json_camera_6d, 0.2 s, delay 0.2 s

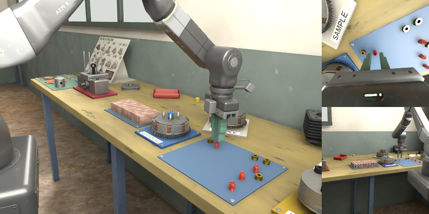R 171 85 773, -1 95 31, 34 29 -89, 25. Base. Camera 360, 2 -95 -31
{"arm": {"position": [0.171, 0.085, 0.773], "rotation": [0.942, -0.091, 0.324, 0.337, 0.294, -0.895], "gripper": 0.025}, "base": [0.000, 0.000, 0.000]}

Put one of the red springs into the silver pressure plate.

{"arm": {"position": [0.170, 0.106, 0.780], "rotation": [0.942, -0.090, 0.325, 0.337, 0.294, -0.895], "gripper": 0.025}, "base": [0.000, 0.000, 0.000]}
